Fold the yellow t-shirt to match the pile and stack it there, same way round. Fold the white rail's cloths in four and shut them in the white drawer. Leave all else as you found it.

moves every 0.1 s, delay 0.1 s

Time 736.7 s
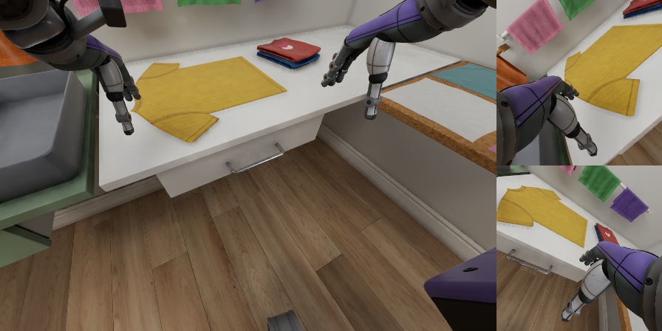C550 R545541325499600500469500595096t515488623i521606624m504606625r487607622e615493259 L444548324500600500531500405096t515512623i521394624m504394625r487393622e397525255 E482550

hold
E501490
E504464
E508431
E511404
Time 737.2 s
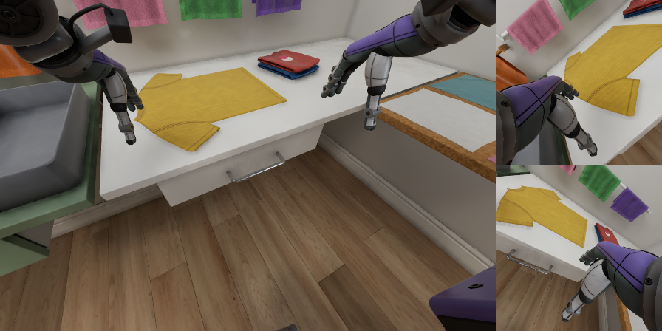C544 R546544323499600500470500596096t515488623i521606624m504606625r487607622e616496256 L446551323500600500529500404096t515512623i521394624m504394625r487393622e397528255 E483543

E512394
E511405
E508435
hold
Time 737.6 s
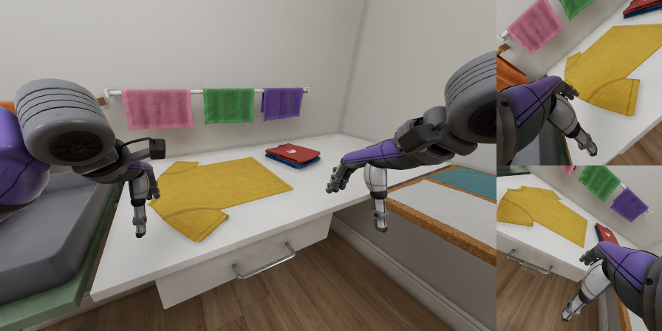C520 R551554318499600500475500597096t515488623i521606624m504606625r487607622e617505248 L450560323500600500525500403096t515512623i521394624m504394625r487393622e398538257 E485520

hold
hold
hold
hold
hold
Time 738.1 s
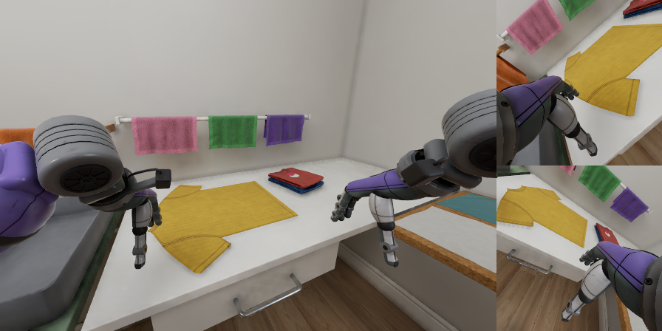C518 R551555318499600500475500597096t515488623i521606624m504606625r487607622e617507247 L451562324500600500524500403096t515512623i521394624m504394625r487393622e399539258 E486517

hold
E504513
E511539
E522574
E531605
E537625
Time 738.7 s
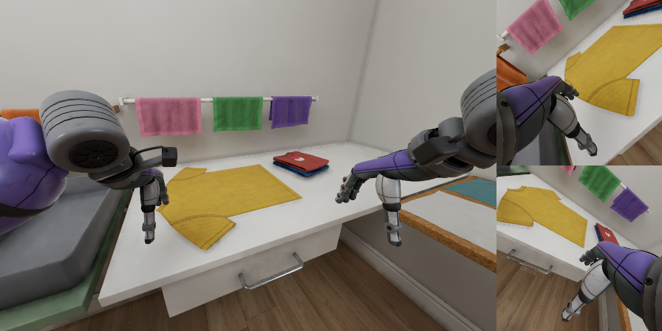C528 R556550315499600500481500598096t515488623i521606624m504606625r487607622e618502241 L456557327500600500519500402096t515512623i521394624m504394625r487393622e401534264 E489528

E538630
E534618
E526590
E516555
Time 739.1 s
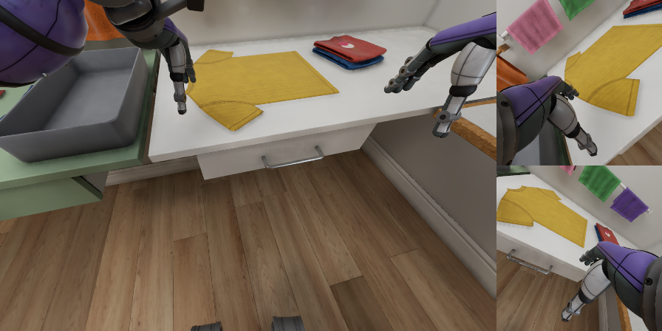C559 R570538311499600500496500600096t515488623i521606624m504606625r487607622e619490228 L473545338500600500504500400096t515512623i521394624m504394625r487393622e408522285 E498558

hold
hold
hold
hold
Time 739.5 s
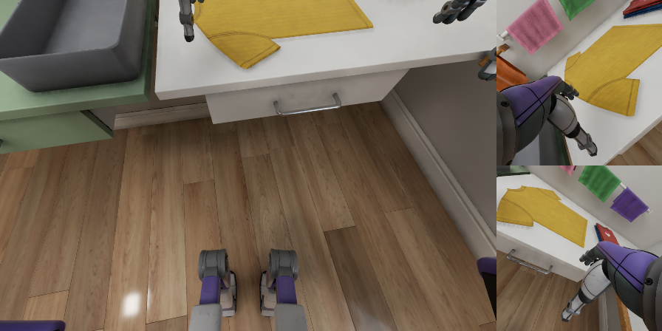C566 R573536311499600500500500600096t515488623i521606624m504606625r487607622e619488226 L477543341500600500499500400096t515512623i521394624m504394625r487393622e410520291 E500566

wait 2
L500499500
R500496500e500497500 L500496500e502502500
R500490499e500492499 L500490499e504502500
R500485499e500486499 L500485499e505498499
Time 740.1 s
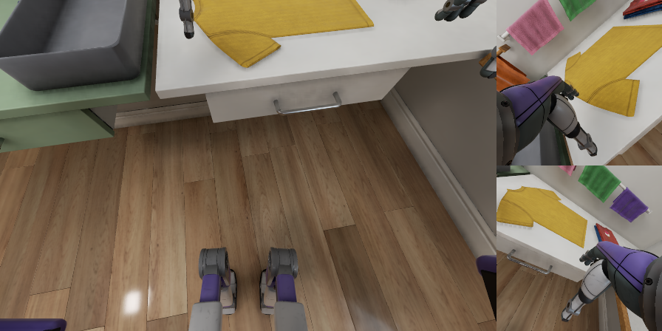C566 R573535311499600500500500600096t515488623i521606624m504606625r487607622e619489227 L477542342500600500499500400096t515512623i521394624m504394625r487393622e411523292 E500566

R500481499e500481499 L500481500e506493499
R500476500501500500500e499476498 L500476500e507489499
R500474500e498474498 L500474500501500500500e507486498
R500475500e498474499 L500475500e505484498
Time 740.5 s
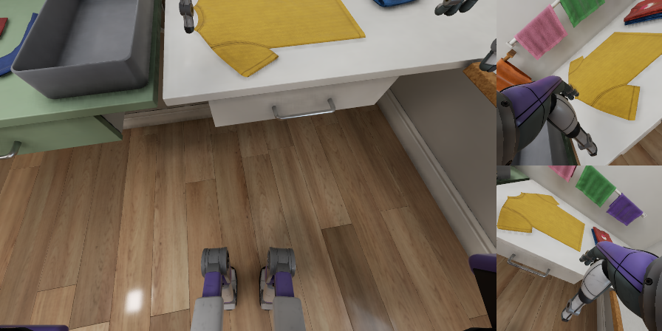C566 R573534314499600501500499600096t515488623i521606624m504606625r487607622e619489228 L477541345500600501499501400096t515512623i521394624m504394625r487393622e414528294 E500566

R500476500e498474499 L500476500e505483498
R500479500e498476499 L500479500e505484498
R500478501e498477499 L500479500e505484498
R500480501e499478500 L500480500e504484498
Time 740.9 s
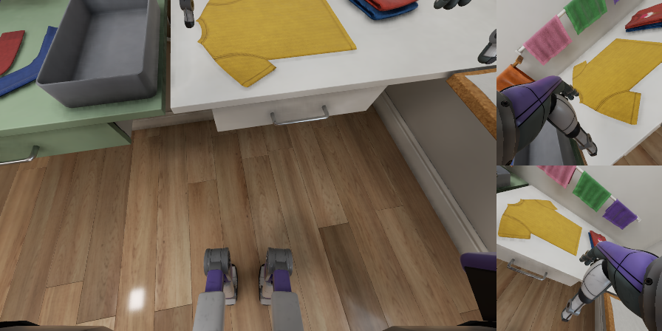C566 R573534316499600501500499600096t515488623i521606624m504606625r487607622e618486230 L477541347500600501499501400096t515512623i521394624m504394625r487393622e416529295 E500566

R500478500e499477499 L500478500e505483498
R500477500e498476499 L500477500e505482499
R500479500e498478499 L500479500e504483499
R500482500e499480500 L500482500e504485499
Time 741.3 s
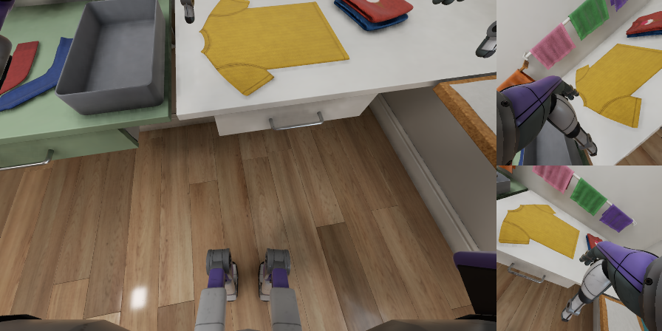C566 R573534318499600501500499600096t515488623i521606624m504606625r487607622e617485232 L477540349500600501499501400096t515512623i521394624m504394625r487393622e417530296 E500566

R500480500e499479499 L500479501e504484499
R500479500e499478499 L500479500e504484499
R500479500e499478499 L500479500e504483499
R500479500e499477500 L500479500e505483498
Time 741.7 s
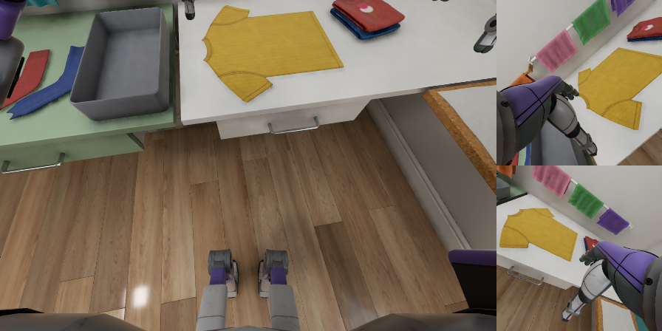C566 R573534320499600501500499600096t515488623i521606624m504606625r487607622e617486233 L477540351500600501499501400096t515512623i521394624m504394625r487393622e419533298 E500566

R500479500e498477500 L500480500e505484498
R500479501e498476500 L500480500e506484498
R499483500e499477500 L500483500e505486497
R499487500e499479501 L500488500499500500500e505489496
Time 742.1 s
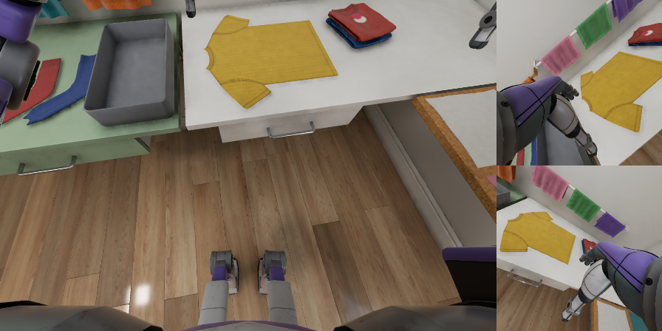C566 R573535323499600501500499600096t515488623i521606624m504606625r487607622e616485236 L477541353500600501499501400096t515512623i521394624m504394625r487393622e421536299 E500566

R500494500499500500500 L500495501e505497498
R501499501 Le505503500
L500501500
R500499500
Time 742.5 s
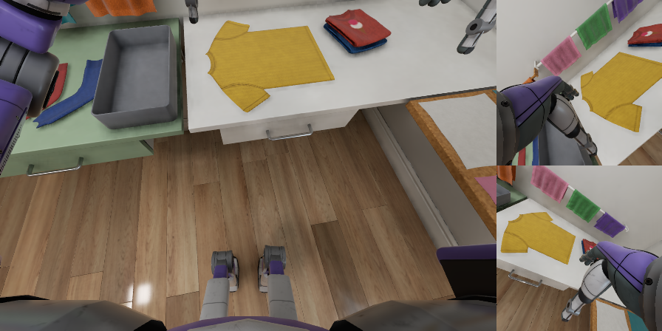C566 R573537323499600500501500600096t515488623i521606624m504606625r487607622e616484237 L477544354500600500499500400096t515512623i521394624m504394625r487393622e423538299 E500566

hold
hold
B501499500
B504496502
B509492504
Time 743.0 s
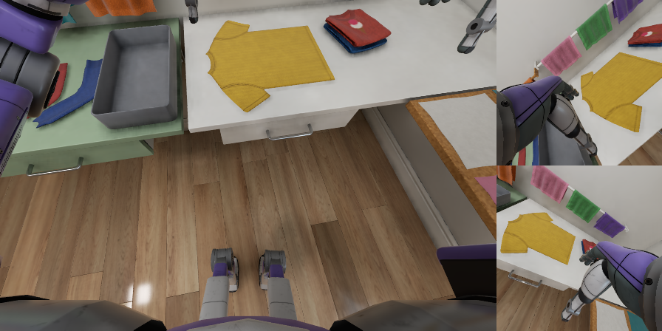C566 R573537323499600500501500600096t515488623i521606624m504606625r487607622e616484237 L477543354500600500499500400096t515512623i521394624m504394625r487393622e423538299 E500566

R501500501 B514487506
B519481507
B524476509
B528473511
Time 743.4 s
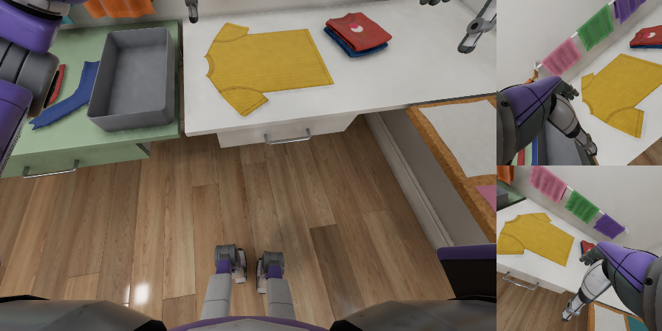C566 R573536323499600500501500600096t515488623i521606624m504606625r487607622e618484239 L477543354501600500499500400096t515512623i521394624m504394625r487393622e424538300 E500566

B532470513
B535468514
B537465515
B539463515
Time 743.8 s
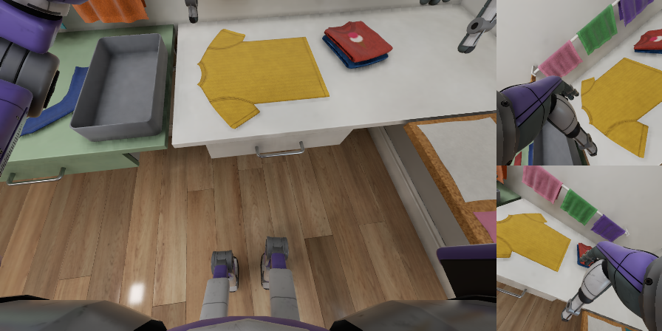C566 R573536323499600500501500600096t515488623i521606624m504606625r487607622e616484237 L477543354501600500499500400096t515512623i521394624m504394625r487393622e423538299 E500566

B539462515
B539463516
B538464515
B537466515
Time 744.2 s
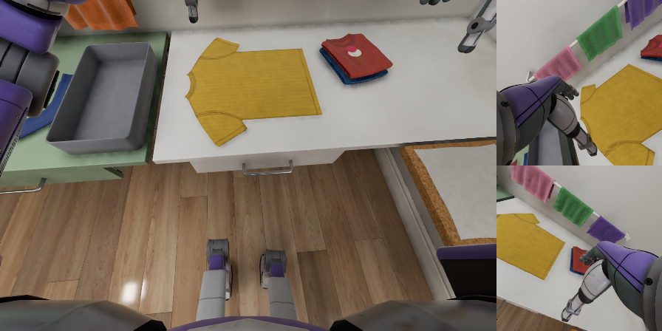C567 R573537323499600500501500600096t515488623i521606624m504606625r487607622e617484239 L477543354500600500499500400096t515512623i521394624m504394625r487393622e424538300 E500566

B535467514
B532470513
B528473511
L499499499 B523478509
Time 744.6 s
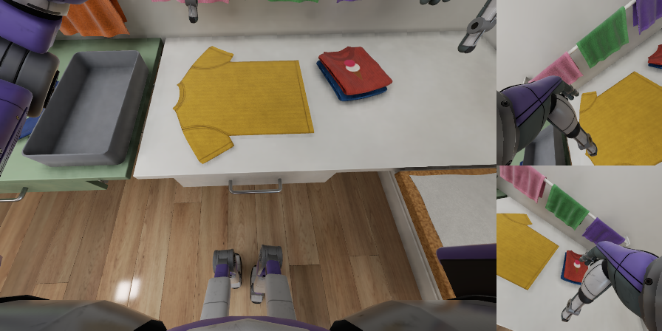C567 R573537323499600500501500600096t515488623i521606624m504606625r487607622e617484238 L477543354500600500499500400096t515512623i521394624m504394625r487393622e424538300 E500566

B519482507
B514486506
B510491504
B504496502
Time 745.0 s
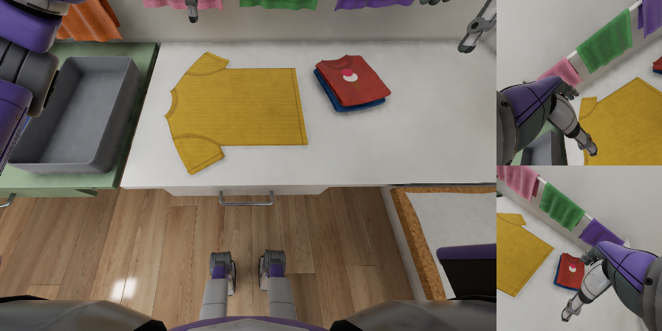C567 R573537323499600500501500600096t515488623i521606624m504606625r487607622e616484237 L477543354500600500499500400096t515512623i521394624m504394625r487393622e423538299 E500566

hold
hold
hold
hold
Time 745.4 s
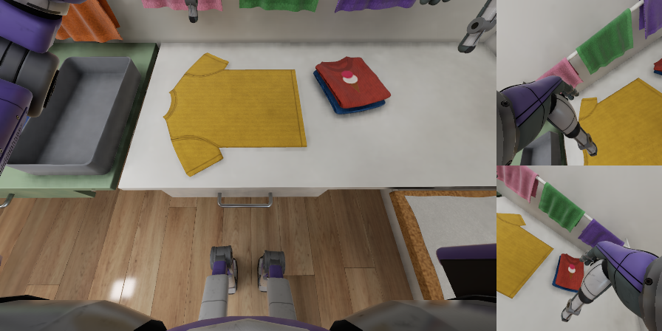C566 R573536323499600500501500600096t515488623i521606624m504606625r487607622e616484237 L477543354500600500499500400096t515512623i521394624m504394625r487393622e423538299 E500566

hold
hold
hold
E500493
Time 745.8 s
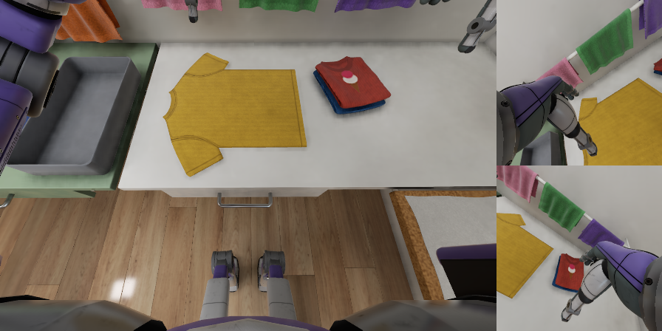C566 R573536323499600500501500600096t515488623i521606624m504606625r487607622e616484237 L477543354500600500499500400096t515512623i521394624m504394625r487393622e423538299 E500566

E500474
E500452
E500442
E500452
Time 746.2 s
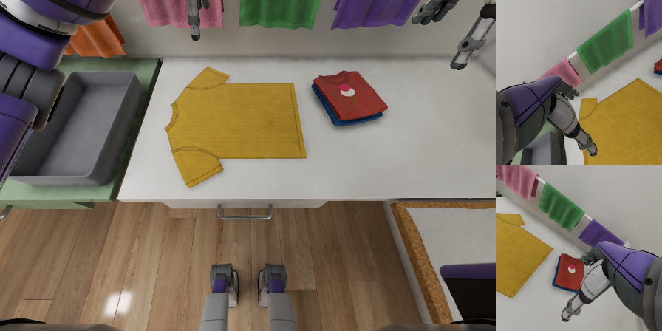C560 R573538321499600500501500600096t515488623i521606624m504606625r487607622e616486235 L477545352500600500499500400096t515512623i521394624m504394625r487393622e423540297 E500559

hold
hold
hold
hold
